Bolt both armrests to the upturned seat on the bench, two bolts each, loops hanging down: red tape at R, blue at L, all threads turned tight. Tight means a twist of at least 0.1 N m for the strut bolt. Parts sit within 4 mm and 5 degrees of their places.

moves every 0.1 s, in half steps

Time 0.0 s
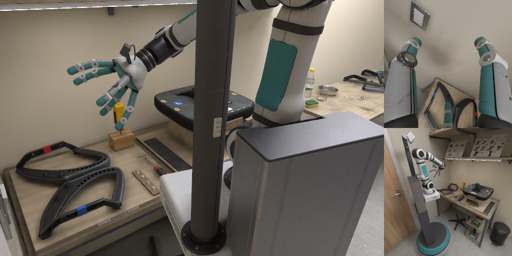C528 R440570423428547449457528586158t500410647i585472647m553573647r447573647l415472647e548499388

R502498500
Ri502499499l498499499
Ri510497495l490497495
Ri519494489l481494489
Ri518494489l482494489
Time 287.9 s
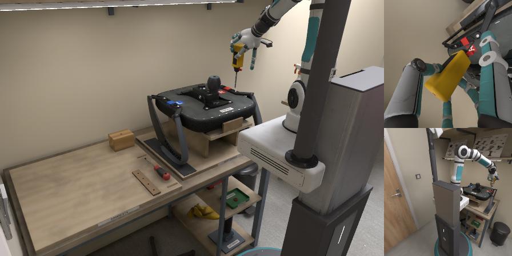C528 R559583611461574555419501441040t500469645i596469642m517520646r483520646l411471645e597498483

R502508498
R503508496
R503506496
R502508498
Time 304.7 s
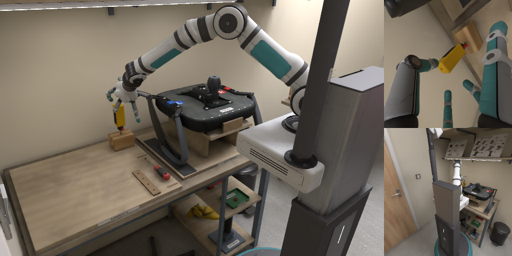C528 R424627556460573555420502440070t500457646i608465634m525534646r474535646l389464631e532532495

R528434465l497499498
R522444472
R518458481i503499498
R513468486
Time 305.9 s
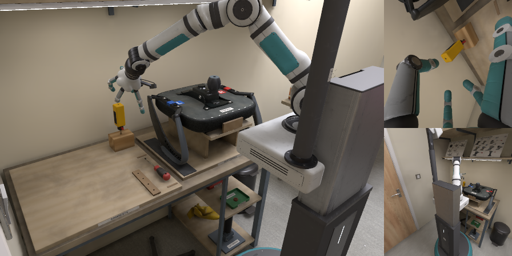C528 R429614549461574555420502440070t500457646i613463629m525534646r474535646l389464631e541521490

hold
hold
hold
hold
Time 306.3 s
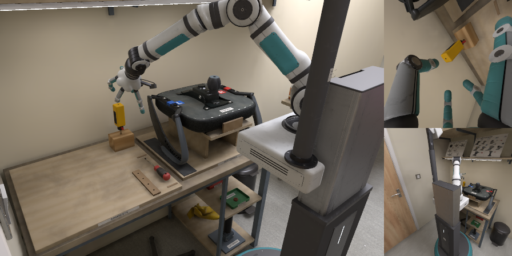C528 R429614549461574555420502440070t500457646i613463629m525534646r474535646l389464631e541521490

done
